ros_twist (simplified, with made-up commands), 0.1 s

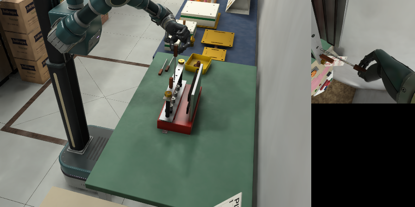R 544 -119 336, -1 -99 -14, 100 -1 1, 10, tips 16 32 125, 24 57 126, 7 58 125, -10 43 56, -22 42 51. Base. Camera 733 -1131 918, -20 74 -65, 96 27 1

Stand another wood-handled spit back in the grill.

twist: {linear: {x: 0.001, y: 0.003, z: -0.035}, angular: {x: 0.04, y: 0.02, z: 0.04}}
gripper: {position: 0.000}
thumb: {thumb_x: 0.000, thumb_y: 0.000, thumb_z: 0.000}
index: {index_x: 0.000, index_y: 0.000, index_z: 0.000}
middle: {middle_x: 0.000, middle_y: 0.000, middle_z: 0.000}
ring: {ring_x: 0.000, ring_y: 0.000, ring_z: 0.000}
little: {little_x: 0.000, little_y: 0.000, little_z: 0.000}
cmd_vel: {linear: {x: 0.000, y: 0.000}, angular: {z: 0.00}}
